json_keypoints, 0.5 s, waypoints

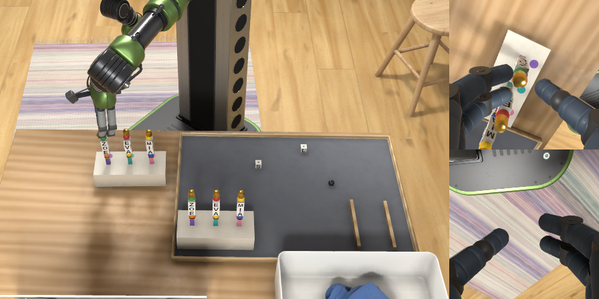R 74 -199 641, 0 -1 -100, 100 0 0, 27, tips 0 -23 145, 12 22 147, -12 22 147. L 635 277 994, 10 -6 -99, -50 -87 0, 20, tips 0 19 145, 12 -18 146, -12 -18 146. Base. Camera 1330 1181 2102, -54 -42 -73, -63 78 2
{"right": {"points": [73.4, -198.1, 760.6, 49.9, -198.8, 640.6, 97.3, -198.7, 640.6], "thumb": [0.0, -22.9, 145.5], "index": [11.5, 21.6, 146.7], "middle": [-11.5, 21.6, 146.7]}, "left": {"points": [623.2, 284.0, 1113.3, 625.3, 259.9, 994.1, 645.1, 294.5, 994.1], "thumb": [0.0, 18.7, 145.2], "index": [11.5, -18.4, 146.5], "middle": [-11.5, -18.2, 146.5]}, "base": [0.0, 0.0, 0.000]}

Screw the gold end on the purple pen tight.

{"right": {"points": [73.2, -197.9, 760.6, 49.9, -198.7, 640.6, 97.1, -198.5, 640.7], "thumb": [0.0, -23.1, 145.6], "index": [11.5, 21.2, 147.1], "middle": [-11.5, 21.2, 147.1]}, "left": {"points": [635.7, 274.6, 1118.7, 626.1, 257.5, 998.6, 645.3, 292.7, 998.7], "thumb": [0.0, 18.5, 145.1], "index": [11.5, -18.2, 146.5], "middle": [-11.5, -18.9, 146.3]}, "base": [0.1, 0.1, 0.000]}
